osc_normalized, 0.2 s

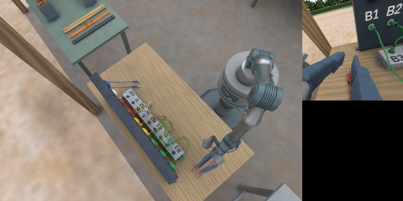R 669 233 120, 88 0 -47, -23 -87 -43, 23. Base. Camera 836 157 1382, -15 -33 -93, -78 61 -9

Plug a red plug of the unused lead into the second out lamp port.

[-0.006, 0.061, -0.045, -0.196, -0.061, 0.100, 0.49, 0.000, 0.000, 0.000]
